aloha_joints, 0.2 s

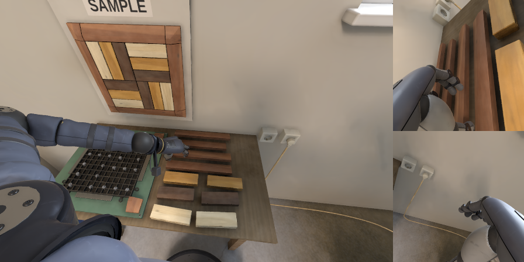R joints 102 95 -69 134 -92 86 -141, 381 -360 385, 0 0 -100, 100 0 0, 96, tips 15 -12 123, 21 106 124, 4 106 125, -13 107 122, -28 104 102. L joints 69 73 -107 119 27 -28 32, 455 276 58, 21 15 -97, -71 70 -5, 55, tips 15 -12 124, 24 -82 125, 6 -82 126, -10 -40 66, -21 -39 60. Torso joints 763. Base. Head 24 47. Camera 123 32 655, 62 28 -73, 41 -91 0
[1.207, 1.283, -1.861, 2.080, 0.465, -0.494, 0.562, 0.57, 0.015, -0.012, 0.124, 0.024, -0.082, 0.125, 0.006, -0.082, 0.126, -0.010, -0.040, 0.066, -0.021, -0.039, 0.060, 1.777, 1.654, -1.207, 2.332, -1.597, 1.493, -2.456, 1.00, 0.015, -0.012, 0.123, 0.021, 0.106, 0.124, 0.004, 0.106, 0.125, -0.013, 0.107, 0.122, -0.028, 0.104, 0.102, 0.763, 0.000, 0.000, 0.000, 0.419, 0.820]

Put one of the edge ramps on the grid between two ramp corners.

[1.160, 1.156, -1.767, 1.984, 0.356, -0.622, 0.716, 0.57, 0.015, -0.013, 0.125, 0.023, -0.081, 0.125, 0.006, -0.082, 0.126, -0.010, -0.040, 0.065, -0.021, -0.039, 0.060, 1.776, 1.656, -1.209, 2.333, -1.598, 1.490, -2.457, 1.00, 0.015, -0.012, 0.123, 0.021, 0.106, 0.124, 0.004, 0.106, 0.125, -0.013, 0.107, 0.122, -0.028, 0.104, 0.102, 0.764, 0.000, 0.000, 0.000, 0.419, 0.820]
